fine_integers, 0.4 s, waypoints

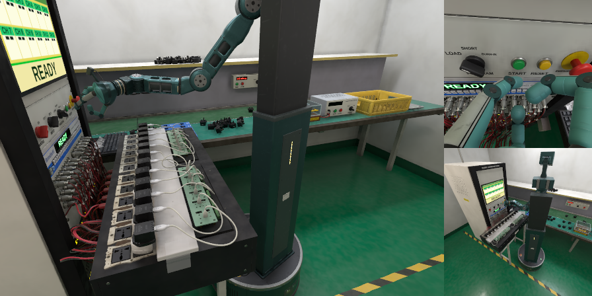R 375 627 319, 40 82 -41, 74 -55 -39, 10, tips 0 0 153, 17 10 113, -17 10 113. Base. Camera -684 745 540, 72 -56 -41, -62 -79 -2
37517,62678,31914,-20155,-7156,-9909,997,0,-32,15293,1744,1007,11256,-1680,970,11301,0,0,0

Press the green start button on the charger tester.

38641,65471,32059,-20163,-7159,-9907,1033,0,-51,15301,1747,1014,11297,-1697,964,11294,-12,2,0
